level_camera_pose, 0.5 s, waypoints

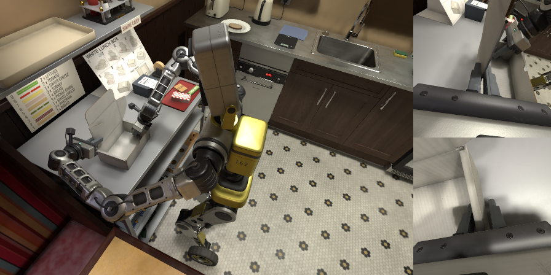R -286 912 809, -43 89 14, 31 0 95, 26. L -406 809 660, 31 41 86, 94 -1 -34, 6. Base. Camera 938, 7 75 66, 100 -9 0
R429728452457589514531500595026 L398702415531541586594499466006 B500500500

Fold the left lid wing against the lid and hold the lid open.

R429720452457589514531500595030 L398702415531541586594499466000
